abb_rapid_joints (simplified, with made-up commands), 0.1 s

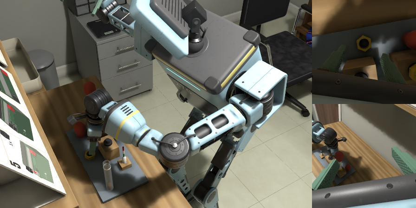R joints 32 85 70 122 -66 87 -10, 335 -385 481, 81 41 -42, 57 -70 42, 110. L joints 105 -6 -74 78 -117 96 44, 509 -126 82, 17 -10 -98, -56 -83 -1, 72. Torso joints 365. Base. Camera 936 715 1111, -49 -55 -67, -75 66 0
T_ROB_R: MoveAbsJ [32.0,84.8,70.1,122.5,-65.9,87.3,-10.3], v10, fine, tool0;
T_ROB_R: g_MoveTo 110.0;
T_ROB_L: MoveAbsJ [105.4,-6.3,-73.5,77.7,-117.4,96.0,43.6], v10, fine, tool0;
T_ROB_L: g_MoveTo 72.0;
Set_torso [365.2];
Set_base [0.0,0.0,0.0];

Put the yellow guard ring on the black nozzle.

T_ROB_L: MoveAbsJ [105.0,-6.6,-74.1,77.2,-117.8,95.4,43.3], v60, fine, tool0;
